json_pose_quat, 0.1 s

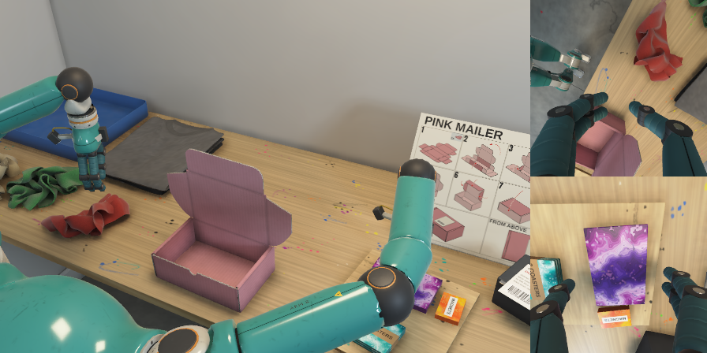R 612 -429 68, -1 0 -100, 100 -9 -1, 123, tips 0 -71 146, 12 70 147, -12 70 147. L 432 236 217, 0 0 -100, 88 47 0, 29, tips 0 23 145, 12 -23 147, -12 -23 147. Base. Camera -320 -630 954, 71 41 -57, 47 -88 -4
{"right": {"position": [0.612, -0.429, 0.068], "rotation": [0.005, -0.739, -0.673, 0.005], "gripper": 0.123, "thumb": [0.000, -0.071, 0.146], "index": [0.012, 0.070, 0.147], "middle": [-0.012, 0.070, 0.147]}, "left": {"position": [0.432, 0.236, 0.217], "rotation": [0.001, 0.516, 0.856, -0.002], "gripper": 0.029, "thumb": [0.000, 0.023, 0.145], "index": [0.012, -0.023, 0.147], "middle": [-0.012, -0.023, 0.147]}, "base": [0.000, 0.000, 0.000]}

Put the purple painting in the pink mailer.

{"right": {"position": [0.613, -0.430, 0.047], "rotation": [0.004, -0.739, -0.674, 0.004], "thumb": [0.000, -0.070, 0.146]}, "left": {"position": [0.432, 0.236, 0.216], "gripper": 0.028, "thumb": [0.000, 0.024, 0.145], "index": [0.012, -0.022, 0.147]}}
